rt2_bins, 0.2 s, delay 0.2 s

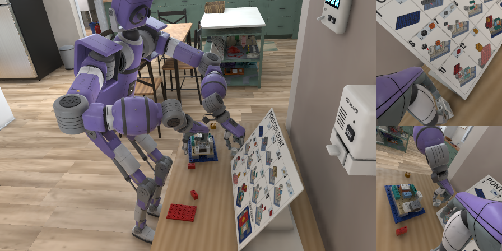R 456 -231 166, -7 4 -100, 50 87 0, 51, tips 15 2 124, 15 91 125, 6 44 74, -10 40 66. L 556 -43 45, -1 0 -100, -100 8 1, 14, tips 15 -27 124, 15 -68 125, 7 -44 65, -10 -41 57. Base. Camera 789 -979 761, -37 77 -52, 92 39 -7

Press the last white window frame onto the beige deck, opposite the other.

0 128 128 128 128 128 128 120 128 128 128 128 128 128 128 128 128 128 128 128 119 141 141 130 127 103 255 128 128 128 128 128 128 128 127 128 128 127 127 128 128 128
